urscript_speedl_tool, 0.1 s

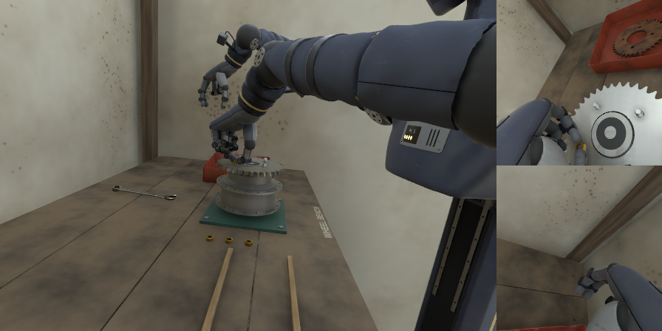R -113 5 844, 0 100 0, -86 0 51, 61, tips 15 9 124, 24 84 125, 6 85 125, -10 40 66, -21 39 59. L -19 128 529, 0 100 0, 67 0 -74, 3, tips 18 -34 106, 19 -58 108, 7 -45 63, -10 -43 56, -22 -41 51. Base. Camera 246, 2 23 97, 100 -8 0

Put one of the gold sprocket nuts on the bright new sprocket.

speedl(in_tool([0.000, 0.000, 0.000, 0.00, 0.00, 0.00]), a=5) # right
rq_move(95) # right
set_thumb([0.000, 0.000, 0.000]) # right
set_index([0.000, 0.000, 0.000]) # right
set_middle([0.000, 0.000, 0.000]) # right
set_ring([0.000, 0.000, 0.000]) # right
set_little([0.000, 0.000, 0.000]) # right
speedl(in_tool([0.000, 0.000, 0.000, 0.00, 0.00, 0.00]), a=5) # left
rq_move(239) # left
set_thumb([-0.004, 0.021, 0.006]) # left
set_index([-0.001, -0.021, 0.001]) # left
set_middle([0.000, 0.000, 0.000]) # left
set_ring([0.000, 0.000, 0.000]) # left
set_little([0.000, 0.000, 0.000]) # left
set_base([0.000, 0.000, 0.00])
